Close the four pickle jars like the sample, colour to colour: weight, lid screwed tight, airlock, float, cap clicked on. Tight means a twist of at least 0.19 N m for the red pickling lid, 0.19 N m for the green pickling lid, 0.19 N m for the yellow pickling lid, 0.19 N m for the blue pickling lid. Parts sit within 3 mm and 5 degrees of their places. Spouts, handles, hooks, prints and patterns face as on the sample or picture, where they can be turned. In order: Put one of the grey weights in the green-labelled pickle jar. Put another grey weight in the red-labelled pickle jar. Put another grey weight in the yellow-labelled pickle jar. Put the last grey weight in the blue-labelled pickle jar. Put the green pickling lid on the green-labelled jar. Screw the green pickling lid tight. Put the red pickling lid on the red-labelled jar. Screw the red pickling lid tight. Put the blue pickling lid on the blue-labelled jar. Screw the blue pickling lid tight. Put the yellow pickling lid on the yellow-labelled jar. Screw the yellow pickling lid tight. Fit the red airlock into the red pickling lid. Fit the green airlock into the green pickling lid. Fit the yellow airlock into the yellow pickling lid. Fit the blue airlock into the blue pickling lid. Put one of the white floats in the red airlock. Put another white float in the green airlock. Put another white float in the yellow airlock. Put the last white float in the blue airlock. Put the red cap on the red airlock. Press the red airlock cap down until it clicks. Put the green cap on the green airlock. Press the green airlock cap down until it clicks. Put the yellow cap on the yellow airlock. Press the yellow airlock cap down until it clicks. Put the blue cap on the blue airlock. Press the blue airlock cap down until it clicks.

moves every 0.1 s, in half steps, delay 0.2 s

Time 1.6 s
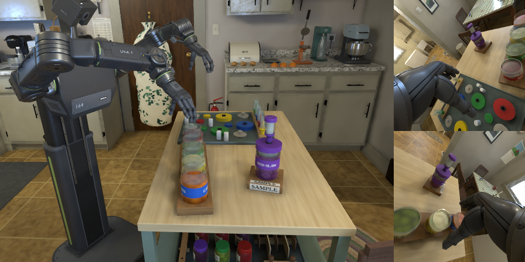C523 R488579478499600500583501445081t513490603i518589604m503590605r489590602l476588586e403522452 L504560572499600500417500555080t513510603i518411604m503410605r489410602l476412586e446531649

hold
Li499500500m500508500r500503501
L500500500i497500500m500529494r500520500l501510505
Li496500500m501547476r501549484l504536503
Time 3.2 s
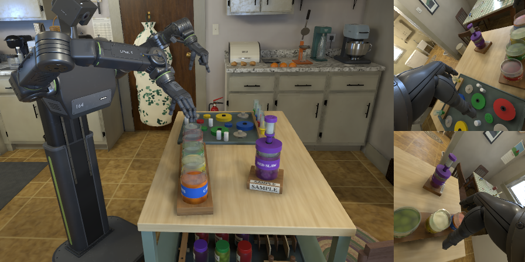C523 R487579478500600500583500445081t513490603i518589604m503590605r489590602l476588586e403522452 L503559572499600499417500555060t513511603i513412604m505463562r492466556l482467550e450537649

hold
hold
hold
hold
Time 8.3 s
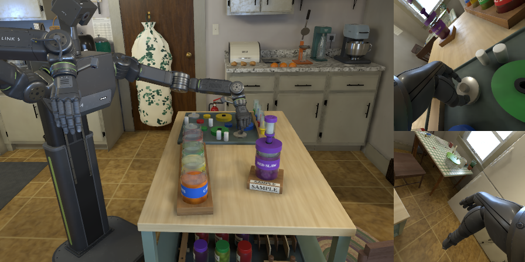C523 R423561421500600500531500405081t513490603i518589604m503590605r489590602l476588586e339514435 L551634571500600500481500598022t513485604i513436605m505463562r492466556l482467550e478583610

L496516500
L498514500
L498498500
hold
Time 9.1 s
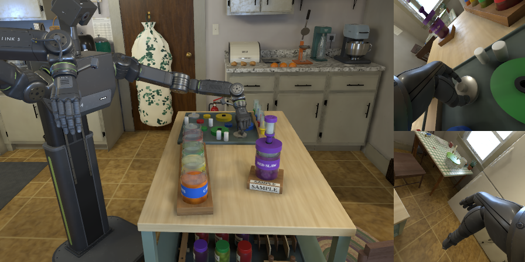C523 R423561421500600500531500405081t513490603i518589604m503590605r489590602l476588586e339514435 L551636571500600499481501598022t513485604i513437605m505463562r492466556l482467550e478583609

L496496502
L496490500
L498488500t500495500i500505500
hold
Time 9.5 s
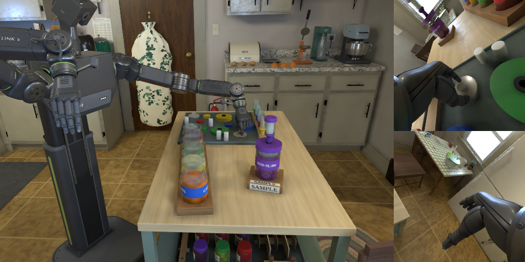C523 R423561421500600500531500405081t513490603i518589604m503590605r489590602l476588586e339514435 L551636571500600500481500598023t513485604i512436605m505463562r492466556l482467550e478583610

Li501505500
Lt500496500i500506500
Li500505500
L496498500t500497500i500505500
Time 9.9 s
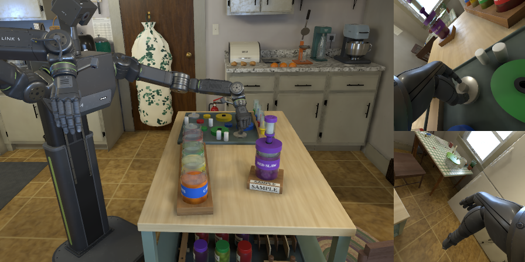C523 R423561421500600500531500405081t513490603i518589604m503590605r489590602l476588586e339514435 L551635571500600500481500598016t513480604i513441605m505463562r492466556l482467550e478583610

Lt500496500i500502500
Lt500496500i500500499
Lt500501500i500502500
Lt500495499i501509498m500500499r500500499l501500499
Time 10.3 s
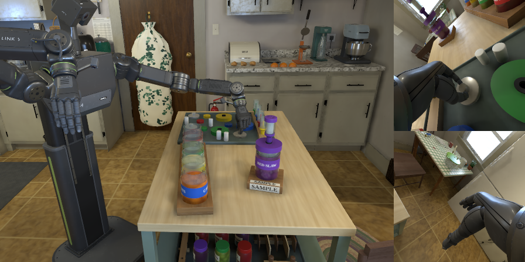C523 R423561421500600500531500405081t513490603i518589604m503590605r489590602l476588586e339514435 L551635571500600500481500598010t513477604i513445606m505463562r492466556l482467550e478583610

Lt501489497i502516496m500500497r500500497l501500498
Lt502482494i503518493
Li503516494m500500497l501500498
Lt502481494i503517494m500500497r500500498l500500498
Lt501482494r500500498
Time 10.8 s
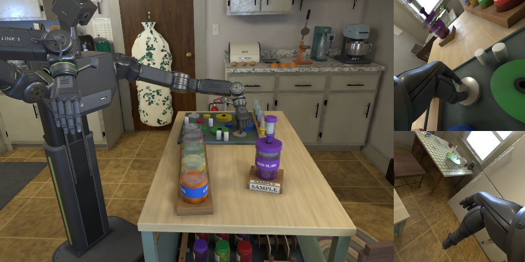C523 R423561421500600500531500405081t513490603i518589604m503590605r489590602l476588586e339514435 L551635571500600500481500598008t513476604i513448605m505463560r492466553l482467548e478583610

Lt501487496i501512496m500500497r500500498l500500498
Lr500500498
Lm500500498r500500498l501499498
Lm500500498r500500498
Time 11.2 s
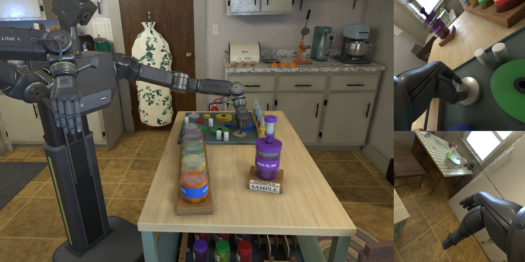C523 R423561421500600500531500405081t513490603i518589604m503590605r489590602l476588586e339514435 L551635571500600500481500598008t513476604i514447605m505463556r492467551l482467546e478583610

hold
Lm500499498r500499498l500500498
L498488500
L496472500
L492444494
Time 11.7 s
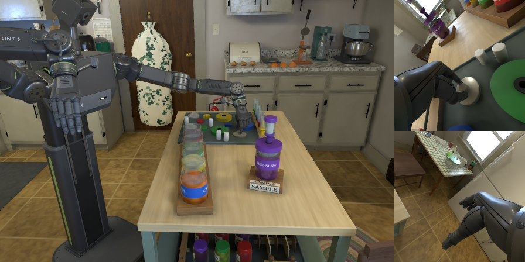C523 R423561421500600500531500405081t513490603i518589604m503590605r489590602l476588586e339514435 L551635571500600500481500598008t513476604i513447605m505462553r492466548l482466543e478583610

L486414484e499470530
L471392467e497460540
L455384445t502485496i502514495r500499499l500499500e495458542
L436392426t502484495i502516494
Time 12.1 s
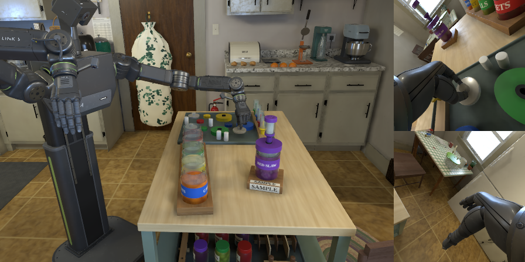C523 R423561421500600500531500405081t513490603i518589604m503590605r489590602l476588586e339514435 L550627570500600500481500598009t513476604i513447605m505462553r492466548l482466543e477581613

L424406408t502482494i502517493
L415422396i503517494r499499500
L409438388
L405450384
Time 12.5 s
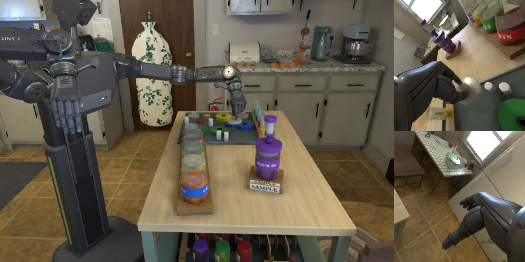C523 R423561421500600500531500405081t513490603i518589604m503590605r489590602l476588586e339514435 L542611559500600500481500598008t513476604i513448605m505462553r492465547l482465543e476576619

L403456382
L403460380
L403460380e521490461
L403462380e525486451
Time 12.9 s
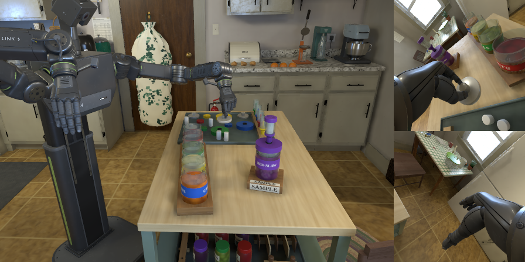C523 R423561421500600500531500405081t513490603i518589604m503590605r489590602l476588586e339514435 L528603542500600500481500598008t513475604i513447605m505462553r491464547l482465543e477575619

L403462380e527480445
L403464380e528480435
L403468380e530474425
L405480384e528476419
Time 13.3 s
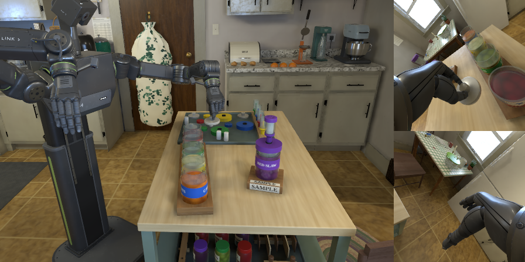C523 R423561421500600500531500405081t513490603i518589604m503590605r489590602l476588586e339514435 L514598523500600500481500598008t513475604i513447605m505462553r491464547l482465543e480574613

L409498390e522488419
L424516410e514502430
L449534439
L473536469
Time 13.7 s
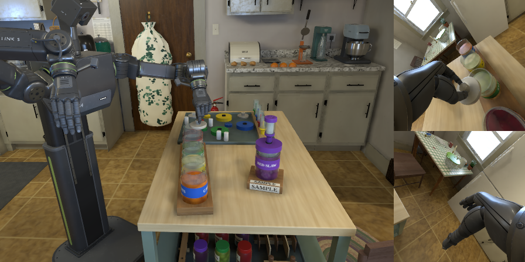C523 R423561421500600500531500405081t513490603i518589604m503590605r489590602l476588586e339514435 L499595506500600501481499598008t513475604i513447605m505462553r491464547l482465543e484570602

L488528490
hold
hold
hold
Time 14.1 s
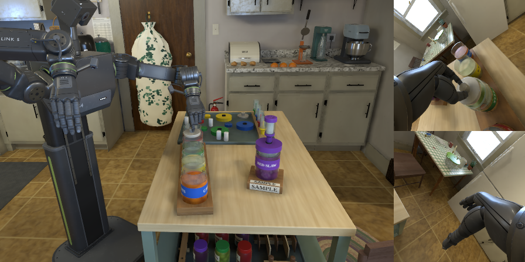C523 R423561421500600500531500405081t513490603i518589604m503590605r489590602l476588586e339514435 L495600500500600500481500598008t513475604i513447605m505462553r491464547l482465543e484572596

hold
hold
hold
L500498502
L500500504
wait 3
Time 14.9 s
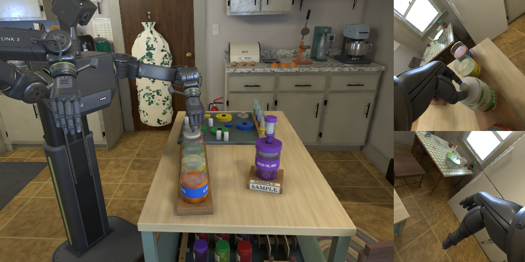C523 R423561421500600500531500405081t513490603i518589604m503590605r489590602l476588586e339514435 L495601500500600500481500598008t513475604i513447605m505462553r491464547l482465543e484573596

L500504500
L502512498
L502522496
L500528498
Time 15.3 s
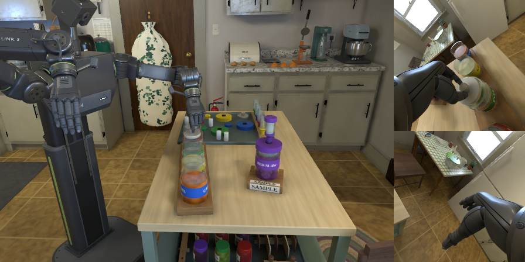C523 R423561421500600500531500405081t513490603i518589604m503590605r489590602l476588586e339514435 L495601500500600500481500598008t513475604i513447605m505462553r491464547l482465543e484573596

L500534500
L498538502
L498538502
L498534502
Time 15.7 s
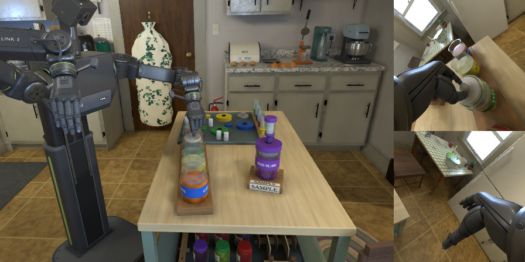C523 R423561421500600500531500405081t513490603i518589604m503590605r489590602l476588586e339514435 L495606500500600500481500598008t513475604i513447605m505462553r491464547l482465543e484575596

L498524502
hold
hold
hold
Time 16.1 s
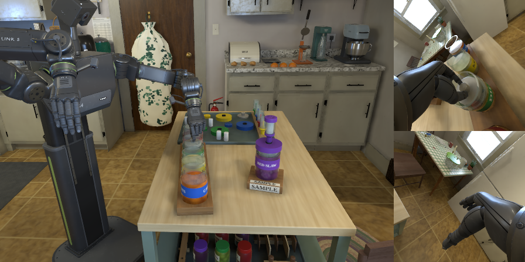C523 R423561421500600500531500405081t513490603i518589604m503590605r489590602l476588586e339514435 L495611500500600500481500598008t513475604i513447605m505462553r491464547l482465543e483577596

Lt503483494
hold
Lt502487496i502514495
Lt500496499i501505499
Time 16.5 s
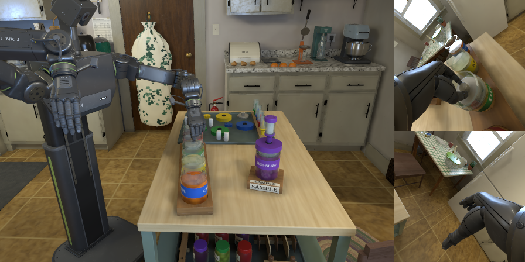C523 R423561421500600500531500405081t513490603i518589604m503590605r489590602l476588586e339514435 L495611500500600500481500598008t514475604i513447605m505462553r491464547l482465543e483577597

L498498502500502500500t499501500i500499500
Lt499501500
Lt499501500i500498500
Lt499502500i500498500
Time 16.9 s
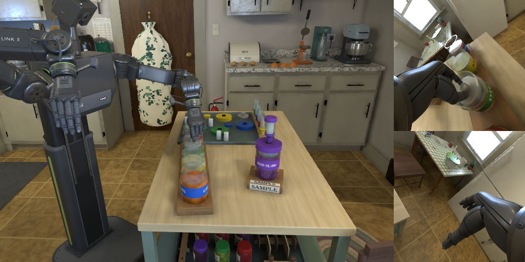C523 R423561421500600500531500405081t513490603i518589604m503590605r489590602l476588586e339514435 L495611500500600500481500598010t514477604i513446606m505462553r491464547l482465543e483577597

Lt500503500i500497500
Lt500502500
Lt500501500m500501504r500501504l500501503
Lm500500505r500501503
Lt499500500m500500505r501502504l500501505
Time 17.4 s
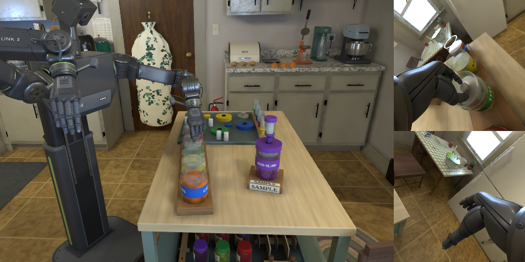C523 R423561421500600500531500405081t513490603i518589604m503590605r489590602l476588586e339514435 L495611500500600500482500598014t513479604i513443606m505462553r491464547l482465543e483577597

L500496500m500500505r500501504
L498480500m500500502r500501504l501501503
L500462504t500502500i499497499m500500502r500499503l501501502
L504440516t500505500i499494499m500500502r500500502l500500501
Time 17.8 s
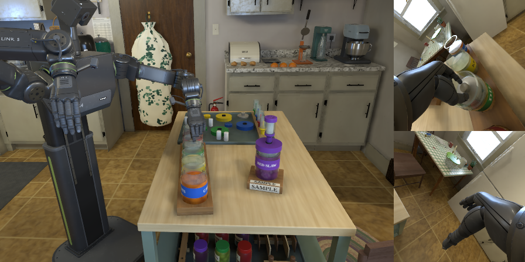C523 R423561421500600500531500405081t513490603i518589604m503590605r489590602l476588586e339514435 L495611500500600500482500598015t513480604i513442606m505463559r492466552l482467548e483577596

L515430534t500505500i499495500l500500501
L532442567500498500500
L548462599500496500500
L559486621500494500500e478474597
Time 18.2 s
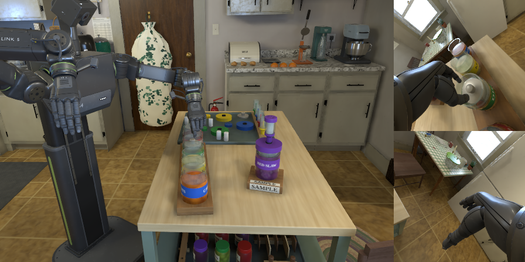C523 R423561421500600500531500405081t513490603i518589604m503590605r489590602l476588586e339514435 L497603502500600500482500598021t512484604i512437605m505463562r492466555l482467550e484573599

L565504632
L565514636500494500500
L563520639
L557524641502494500500
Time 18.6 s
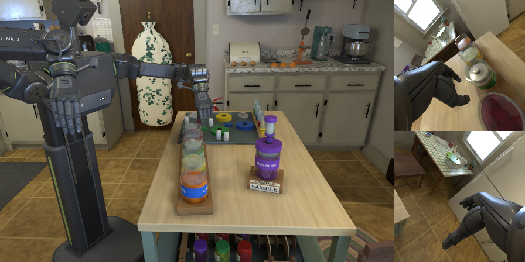C523 R423561421500600500531500405081t513490603i518589604m503590605r489590602l476588586e339514435 L504600517500600500480500598022t512485604i512436606m505463562r492466555l482467550e481571611

L549526641
L539526643502494500500
L531526645
L522526650500494500500
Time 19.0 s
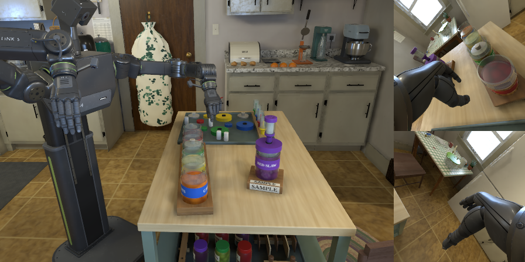C523 R423561421500600500531500405081t513490603i518589604m503590605r489590602l476588586e339514435 L515604540500600500477500597022t512485604i512436606m505463562r492466555l482467550e473567629

L514526650
L504524650502494500500
L494524650502494500500
L484524648502494500500
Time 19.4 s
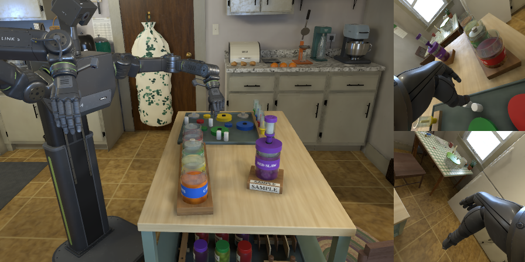C523 R423561421500600500531500405081t513490603i518589604m503590605r489590602l476588586e339514435 L519608560500600499474500597022t512485604i512436606m505463562r492466555l482467550e465563639

L474524649500494500500
L465524647
L457522645500494500500e425444540
L451522641
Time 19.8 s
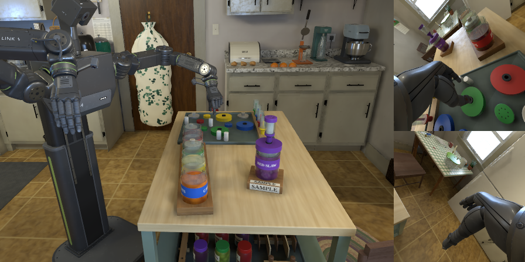C523 R423561421500600500531500405081t513490603i518589604m503590605r489590602l476588586e339514435 L518612583500600500472500596022t512485604i512436606m505463562r492466555l482467550e455553648

L445522639502494500500
L439524639
L435524638502494500500
L433524638500494500500
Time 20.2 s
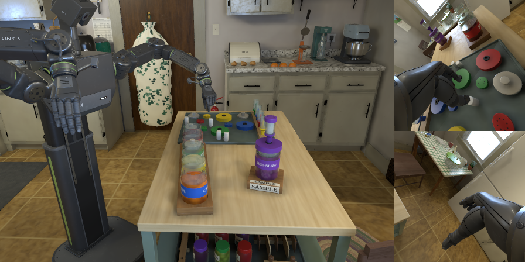C523 R423561421500600500531500405081t513490603i518589604m503590605r489590602l476588586e339514435 L511616604500600499469501595022t512485604i512436606m505463562r492466555l482467550e443545654

L433526636500494500500
L435530630e438510519
L441534617502496502500e448524517
L456540585e462538515
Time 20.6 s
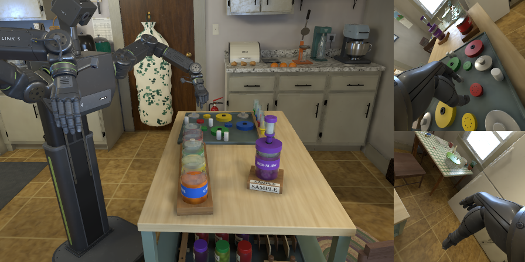C523 R423561421500600500531500405081t513490603i518589604m503590605r489590602l476588586e339514435 L502620625500600500466501594022t512485604i512436606m505463562r492466555l482467550e432541658

L473544553e482534508
L487534524
L494520508500500500500
L496508502
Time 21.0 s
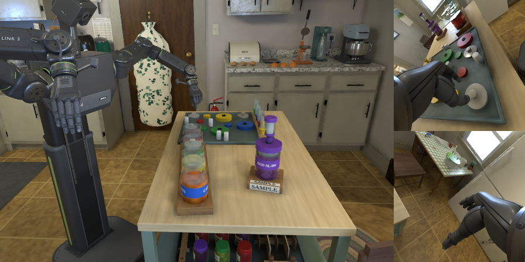C523 R423561421500600500531500405081t513490603i518589604m503590605r489590602l476588586e339514435 L495626641500600500464500593022t512485604i512436606m505463562r492466555l482467550e426546660

hold
hold
hold
hold
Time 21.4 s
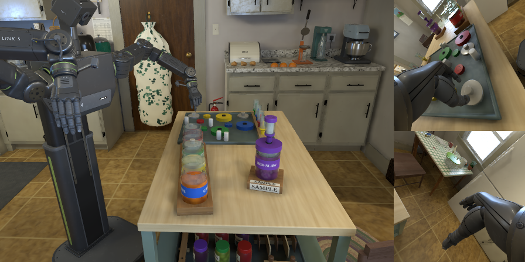C523 R423561421500600500531500405081t513490603i518589604m503590605r489590602l476588586e339514435 L495629642500600500465500593022t512485604i512436606m505463562r492466555l482467550e426547660

hold
L498498498
L496498496
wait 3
L498498500
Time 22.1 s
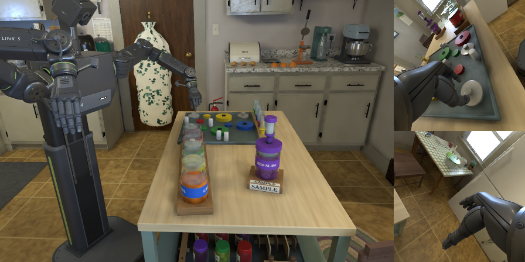C523 R423561421500600500531500405081t513490603i518589604m503590605r489590602l476588586e339514435 L494629641500600500464500593022t512485604i512436606m505463562r492466555l482467550e426547660

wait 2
L500506502
L500514502
L500522502
L498524502t500497500i500504500
L498524502t500495500i500506500
L498522500i500506500
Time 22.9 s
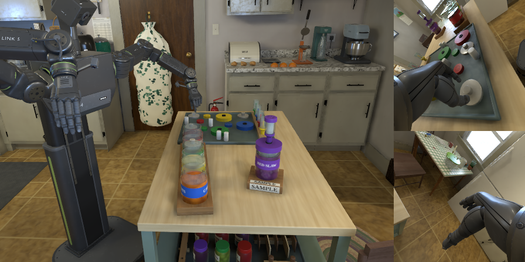C523 R423561421500600500531500405081t513490603i518589604m503590605r489590602l476588586e339514435 L495630642500600500464500593022t512485604i512436606m505463562r492466555l482467550e426548660

L498516500t500496500i500506500
Lt500497500i500506500
Lt500497500i501506500
Lt500496500i501507500
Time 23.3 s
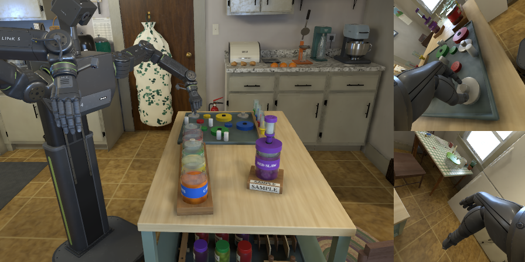C523 R423561421500600500531500405081t513490603i518589604m503590605r489590602l476588586e339514435 L495634642500600500464500593014t513480604i512443606m505463562r492466555l482467550e428550660

Lt500496500i500502499
Lt501495499i501507498
Lt501488496i502513495m500500498r500500498l501500498
Lt501482494i503519493m500500497
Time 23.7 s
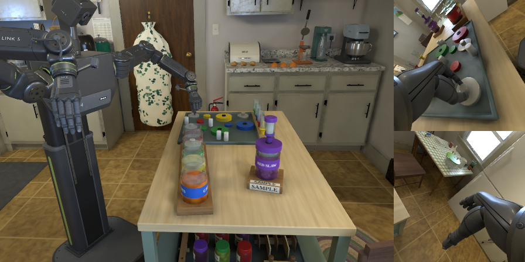C523 R423561421500600500531500405081t513490603i518589604m503590605r489590602l476588586e339514435 L495634642500600500464500593010t513478605i513447606m505463562r492466555l482467550e428550660

L498496500r500500497
L498480498m500500497l501500498
L498462492t502482495r500500498
L497436474m500500497r500500498l500500498
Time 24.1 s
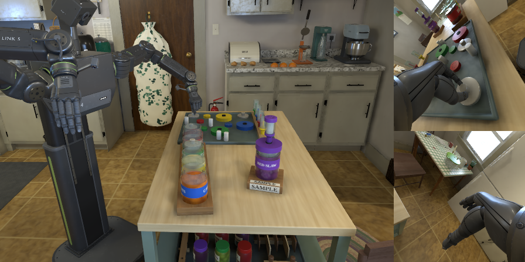C523 R423561421500600500531500405081t513490603i518589604m503590605r489590602l476588586e339514435 L495635642500600500464500593008t513477604i513449605m505463559r492466553l483467548e428550660

L497416450
L498408422m500500498r500500498l500500498
L498412396m500500498r500500498
L497426378
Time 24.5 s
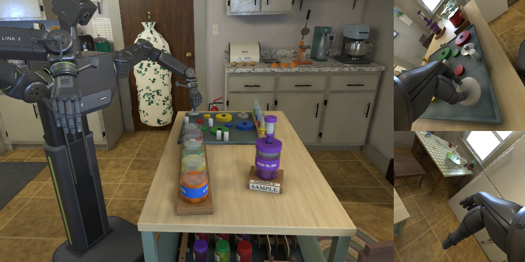C523 R423561421500600500531500405081t513490603i518589604m503590605r489590602l476588586e339514435 L495627639500600500464500593008t513477604i513448605m506463556r492467551l482467546e425547660

L497438366m500500498r500499498l500499498
L499448360
L499454356e536468485
L497458354
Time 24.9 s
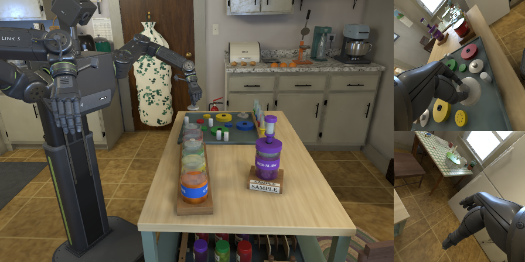C523 R423561421500600500531500405081t513490603i518589604m503590605r489590602l476588586e339514435 L495615623500600501464499593008t513477604i513448605m506463554r492467549l482467544e424540660

L497460354m500500499r500499499l500499500
L497462354
L497462354
L497460354
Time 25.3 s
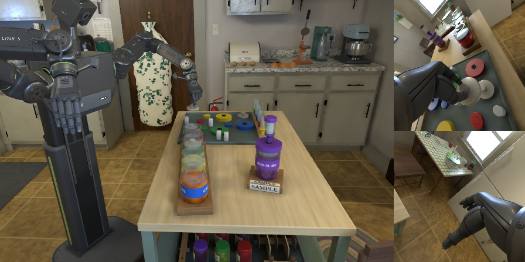C523 R423561421500600500531500405081t513490603i518589604m503590605r489590602l476588586e339514435 L495609601500600501464499593008t513477604i513448605m506463553r492466548l482466543e430536657

L497460354r499499499l500499499
L497460354
L499462354
L499462356498498498500
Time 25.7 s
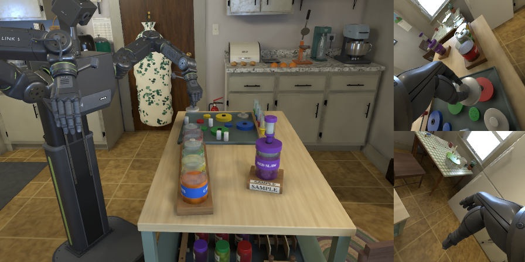C523 R423561421500600500531500405081t513490603i518589604m503590605r489590602l476588586e339514435 L494603579499600501465499594008t513477604i513448605m506463553r492465547l482465543e441536653

L501462356
L501464356498496498500e616664397
L501472356e609640375
L499488362e593600374
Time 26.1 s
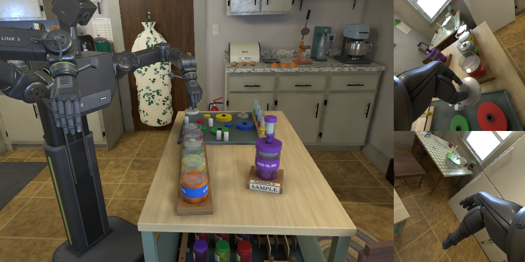C523 R423561421500600500531500405081t513490603i518589604m503590605r489590602l476588586e339514435 L494598557499600501465499594008t513477604i513448605m506463553r491464547l481464542e457553646

L497508374e575560384
L496526410e546534421
L495536448
L496532480
